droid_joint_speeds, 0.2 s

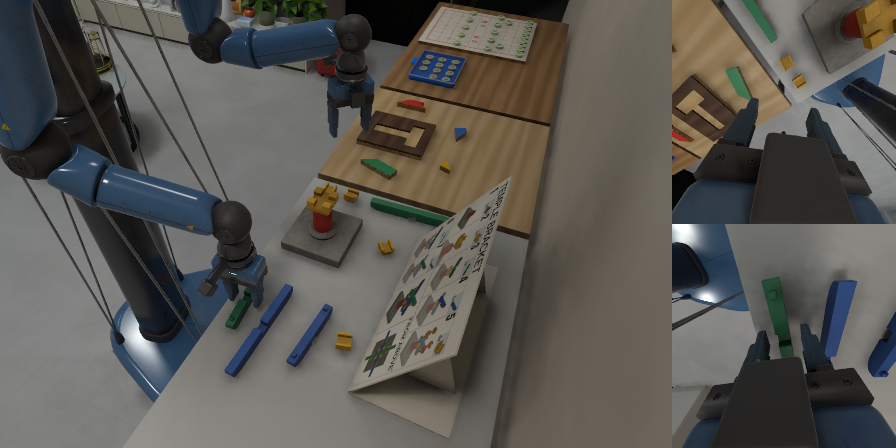R joints -8 -18 90 0 -71 -76, 289 -186 27, 0 0 -100, 100 -10 0, 46. L joints 0 -2 107 0 -105 -56, 421 217 205, 0 0 -100, -82 -57 0, 70. Torso joints 839. Base. Camera 590 -707 842, -14 68 -72, 97 22 2

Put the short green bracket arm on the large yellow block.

[0.00, 0.01, -0.01, 0.00, 0.01, 0.00, 0.91, 0.00, 0.00, 0.00, 0.00, 0.00, 0.00, 0.26, 0.000, 0.000, 0.000, 0.00]
